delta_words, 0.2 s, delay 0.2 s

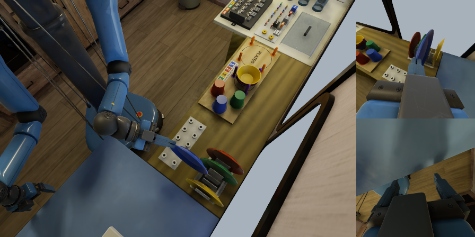R -577 864 43, 0 100 0, -77 0 -64, 94. L -46 686 207, 87 47 -16, -27 20 -94, 2. Base. Camera 1671, -3 91 40, 100 3 0

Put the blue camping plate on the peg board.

R right 0 L left 15 up 40 away 64 tipnear 6 ccw 2 tipleft 1 close 2 B500500500
